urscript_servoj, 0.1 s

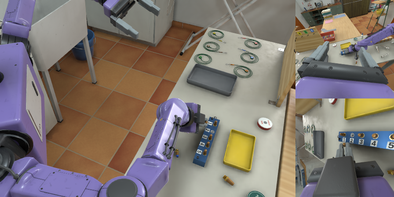R joints 101 39 70 98 42 53 -81, 658 -107 65, 69 20 -69, -34 -75 -56, 8. L joints 154 57 59 120 108 29 -12, 493 61 392, 61 -72 -32, -79 -52 -32, 94. Torso joints 675. Camera 291 -603 786, 21 66 -72, 96 -29 1
servoj([1.7617, 0.6760, 1.2211, 1.7093, 0.7246, 0.9244, -1.4090]) # right
rq_move(232) # right
servoj([2.6826, 0.9875, 1.0252, 2.1006, 1.8790, 0.5140, -0.2092]) # left
rq_move(0) # left
set_torso([0.675])

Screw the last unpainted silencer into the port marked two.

servoj([1.8855, 0.5788, 1.0799, 1.6546, 0.7554, 1.0087, -1.7252]) # right
rq_move(240) # right
servoj([2.6823, 0.9877, 1.0255, 2.1005, 1.8796, 0.5141, -0.2102]) # left
